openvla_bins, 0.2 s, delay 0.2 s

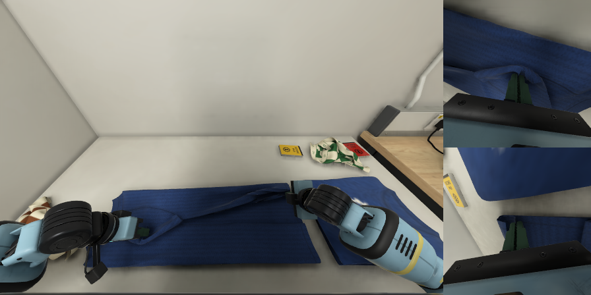R 255 182 557, 0 23 97, 1 97 -23, 2. L -242 263 457, 28 53 80, -96 22 19, 2. Base. Head 0 42. Camera 1381, 0 -74 -67

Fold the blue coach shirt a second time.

128 128 128 128 128 128 0 128 121 128 130 127 129 1 128 128 128 128 128
